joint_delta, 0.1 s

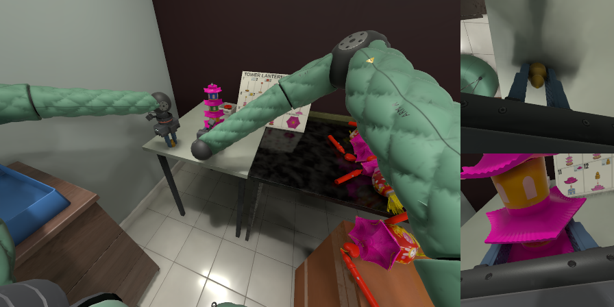R joints 109 0 -125 106 -158 90 129, 797 188 81, 99 -1 -14, -1 -100 0, 74. L joints 113 62 -121 109 96 -76 -69, 730 401 17, 0 -1 -100, 93 -37 0, 25. Torso joints 466. Camera 147 18 475, 76 11 -64, 15 -99 0

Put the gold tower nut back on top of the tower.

R502500506518503518502500 L509503509501509484507475
